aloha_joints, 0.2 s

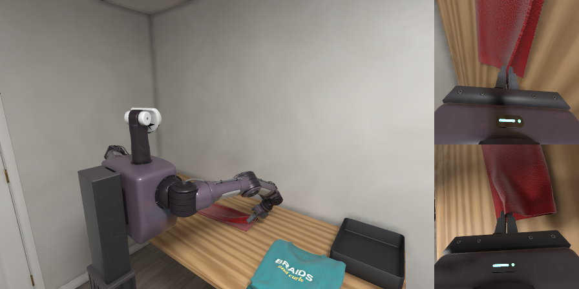R joints 88 15 -140 37 -31 75 -117, 607 -151 45, -29 57 -77, 93 -3 -38, 3. L joints 94 74 -123 111 -32 -29 -150, 524 350 40, 57 6 -82, -82 -9 -57, 3. Torso joints 715. Base. Camera -375 -772 779, 73 64 -24, 66 -75 0
[1.649, 1.296, -2.152, 1.937, -0.559, -0.512, -2.612, 0.02, 1.536, 0.258, -2.436, 0.641, -0.540, 1.311, -2.034, 0.02, 0.715, 0.000, 0.000, 0.000]

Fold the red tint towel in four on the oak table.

[1.646, 1.286, -2.149, 1.928, -0.556, -0.510, -2.609, 0.00, 1.533, 0.256, -2.439, 0.632, -0.538, 1.318, -2.031, 0.00, 0.715, 0.000, 0.000, 0.000]
